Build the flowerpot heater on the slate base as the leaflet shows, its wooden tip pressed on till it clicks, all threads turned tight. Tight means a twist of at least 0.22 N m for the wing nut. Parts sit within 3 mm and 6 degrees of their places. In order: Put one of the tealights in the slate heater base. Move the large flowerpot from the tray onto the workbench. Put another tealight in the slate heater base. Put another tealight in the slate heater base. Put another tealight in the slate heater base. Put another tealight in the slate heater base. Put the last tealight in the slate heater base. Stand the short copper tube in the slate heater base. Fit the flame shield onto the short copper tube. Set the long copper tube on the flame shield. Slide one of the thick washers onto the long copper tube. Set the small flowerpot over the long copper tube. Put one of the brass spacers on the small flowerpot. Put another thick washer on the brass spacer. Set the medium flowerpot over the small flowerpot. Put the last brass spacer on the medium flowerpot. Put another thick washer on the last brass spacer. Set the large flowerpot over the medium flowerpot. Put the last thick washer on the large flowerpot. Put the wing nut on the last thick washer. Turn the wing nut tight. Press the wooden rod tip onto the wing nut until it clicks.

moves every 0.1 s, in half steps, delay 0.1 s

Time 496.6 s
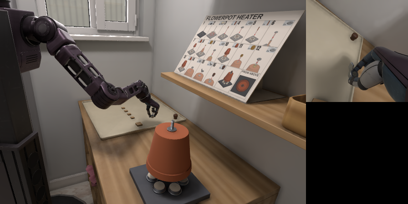C522 R505618493497600501596503528007t512526604i513552605m505537553r492534548l482535543e455566427

R509480394500498504500
R509480394499498503500e490460409
R507482395499498503500
R509482394499498503500
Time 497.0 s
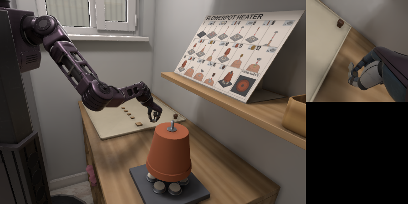C522 R507614470495600501595505529007t512526604i513552605m505537553r492534548l482535543e454559407

R509480394499498503500
R507480395502498503500e468466435
R508480397502498503500e454488448
R511480397499498503500t503515495m500501499r500501499e448506461
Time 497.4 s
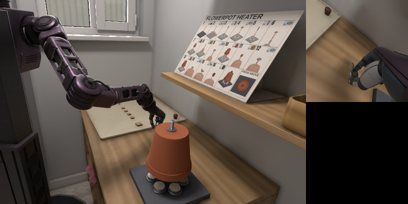C522 R509610447492600502595507531007t512526604i513552605m505537553r492534548l482535543e448551391

R509482398e448514474
R508484406499498503500e454516484
R505486428e467516494
R503490452e481514499
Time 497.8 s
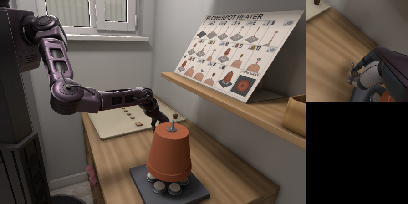C522 R511606427490599502594509532007t514526604i513552605m505538553r492535547l482535543e437553384

R500496475e491508500
Re498504501
R498498501
hold
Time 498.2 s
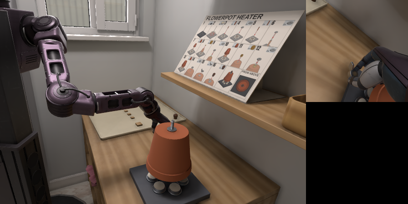C522 R512606422490599502594509533007t514526604i513552605m505538553r492535547l482535543e434555384

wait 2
R498500504
R498500505
R498500505
hold
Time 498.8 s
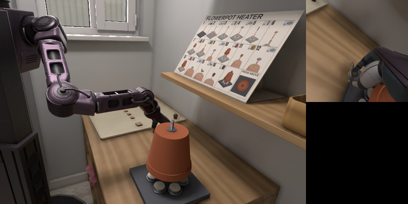C522 R512606422490599502594509533007t514526604i513552605m505538553r492535547l482535543e434555384

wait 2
R497492502e501494502
R497478502t501515495r500501500e501480502
R499464503e503466501
R499454503e504458500
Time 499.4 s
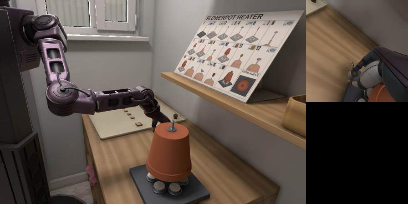C522 R512604422490599502594509532007t514526604i513552605m505538553r492535547l482535543e434553384

R498446501e503454498
R497450502e502456499
R497458502e503458501
R497460502e503458501
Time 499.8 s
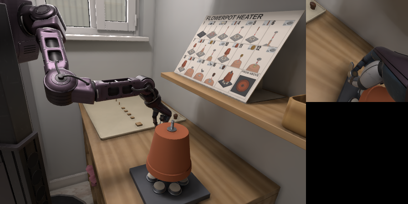C522 R512594422490599502594509532007t513526604i513552605m505538553r492536547l482535543e434544384

R498456501e503458501
R499456503e503460501
R499460503e504462502
R497462502e502460503
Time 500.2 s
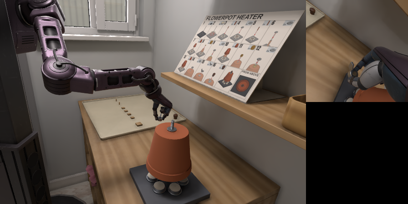C522 R512585422490599502594509532007t513526604i513552605m505538553r492536547l482535543e434535384

R497458502t500514495i503484494e501456502
R497454502e503454501
R499454503e503456501
R499460503e502460503
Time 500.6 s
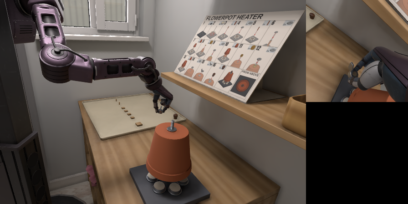C522 R512576422490599502594509532007t512525604i513552605m505538553r492536547l482535543e434526384

R499472503e501466506
Rt503515496i502485495
R497496502
hold
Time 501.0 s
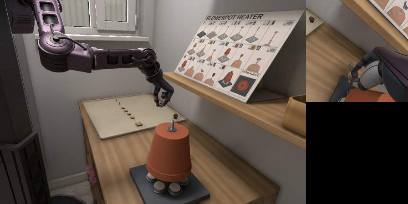C522 R512571422490599502594509533007t512525604i513552605m505538553r492536547l482535543e434520385

hold
hold
R507488492499498498500
R517480477498498497500e505496502
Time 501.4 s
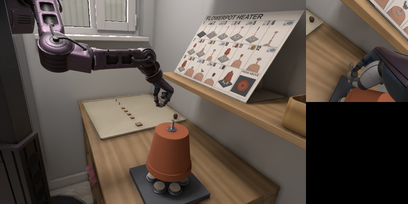C522 R512571422490599502594509532007t513525605i513552605m505538553r492536547l482535543e434520384

R528470461496496493500e506498503
R537462447497496490500e509498504
R538462433497498490500e510494501
R533468421497500490500e510486494
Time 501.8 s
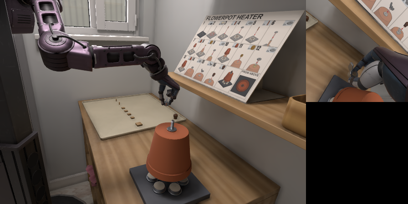C522 R518565414494600500594506535007t513525605i513552605m505538553r492536547l482535543e435519384

R525480419498502492500e508482491
R517492421500506496500
R510498437501506497500
R506498458501504497500
